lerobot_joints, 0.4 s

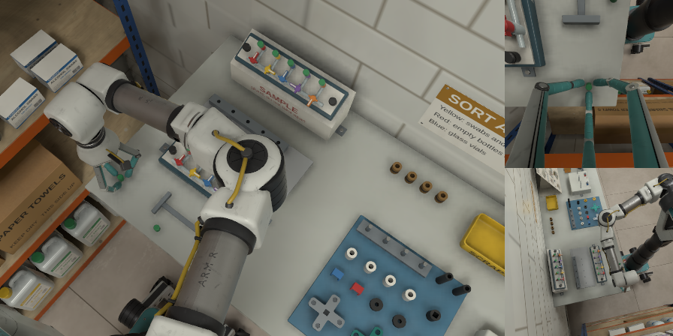R joints 81 -8 -103 81 -97 78 125, 353 216 14, -1 -3 -100, -82 57 0, 21, tips 0 -17 200, 15 8 200, -15 9 200. Torso joints 491. Base. Camera 191 -249 1006, 32 20 -92, 54 -84 0
{"j1.pos": 80.5, "j2.pos": -7.6, "j3.pos": -103.4, "j4.pos": 81.0, "j5.pos": -97.1, "j6.pos": 78.3, "j7.pos": 125.1, "grip.pos": 12, "thumb_x.pos": 0.0, "thumb_y.pos": -16.8, "thumb_z.pos": 199.6, "index_x.pos": 14.6, "index_y.pos": 8.5, "index_z.pos": 199.7, "middle_x.pos": -15.0, "middle_y.pos": 8.7, "middle_z.pos": 199.5, "t1.pos": 491.4, "forward.pos": 0.0, "left.pos": 0.0, "turn_left.pos": 0.0}

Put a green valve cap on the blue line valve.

{"j1.pos": 80.6, "j2.pos": -7.6, "j3.pos": -103.4, "j4.pos": 81.0, "j5.pos": -97.0, "j6.pos": 78.3, "j7.pos": 125.1, "grip.pos": 0, "thumb_x.pos": 0.0, "thumb_y.pos": -5.8, "thumb_z.pos": 197.6, "index_x.pos": 2.7, "index_y.pos": 1.2, "index_z.pos": 196.6, "middle_x.pos": -3.8, "middle_y.pos": 2.5, "middle_z.pos": 196.5, "t1.pos": 491.4, "forward.pos": -0.1, "left.pos": -0.1, "turn_left.pos": 0.0}
